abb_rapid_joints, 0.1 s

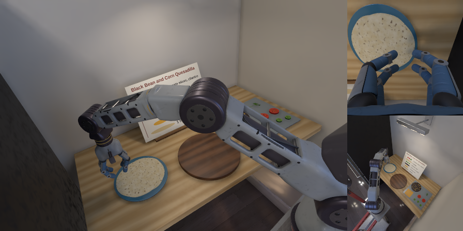R joints -35 48 60 0 72 -48, 876 409 99, 0 0 -100, 13 99 0, 30, tips 18 -23 147, 18 23 147, -18 23 147, -18 -23 147. Torso joints 375. Camera 261 474 698, 71 -42 -57, -58 -80 -14
MoveAbsJ [-35.1,47.9,60.3,0.0,71.8,-47.6], vmax, fine, tool0;
g_MoveTo 30.1;
Set_thumb [18.4,-23.1,146.8];
Set_index [18.4,23.1,146.7];
Set_middle [-18.4,22.8,146.7];
Set_ring [-18.4,-22.8,146.7];
Set_torso [375.5];

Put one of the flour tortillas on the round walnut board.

MoveAbsJ [-36.1,50.1,60.6,-2.2,71.3,-45.4], vmax, fine, tool0;
g_MoveTo 30.4;
Set_thumb [18.4,-23.1,146.9];
Set_index [18.4,23.4,146.8];
Set_middle [-18.4,23.2,146.8];
Set_ring [-18.4,-23.2,146.8];
